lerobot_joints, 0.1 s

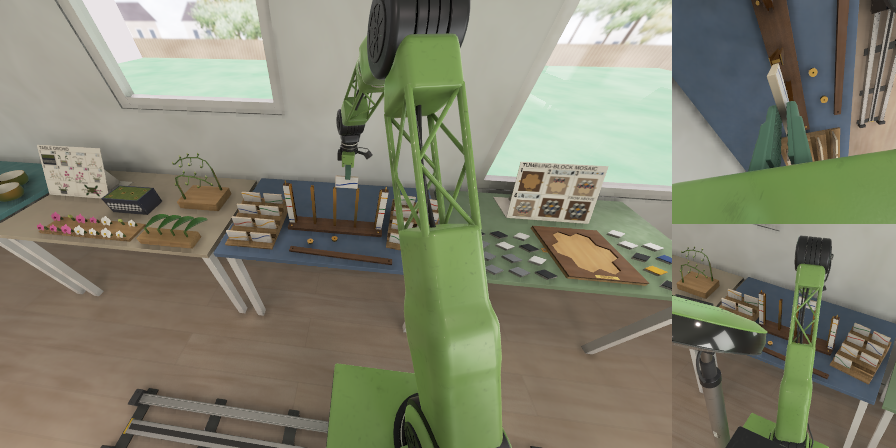R joints -17 38 93 0 48 -73, 861 247 1046, 0 0 -100, -100 0 0, 10. Torso joints 663. Base. Camera 22 204 1588, 71 8 -70, 11 -99 0
{"j1.pos": -17.1, "j2.pos": 38.0, "j3.pos": 93.4, "j4.pos": -0.1, "j5.pos": 48.3, "j6.pos": -72.7, "grip.pos": 9, "t1.pos": 662.8, "forward.pos": 0.0, "left.pos": 0.0, "turn_left.pos": 0.0}

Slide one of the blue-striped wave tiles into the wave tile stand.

{"j1.pos": -17.1, "j2.pos": 38.4, "j3.pos": 94.1, "j4.pos": -0.1, "j5.pos": 47.1, "j6.pos": -72.6, "grip.pos": 7, "t1.pos": 662.8, "forward.pos": 0.0, "left.pos": 0.0, "turn_left.pos": 0.0}
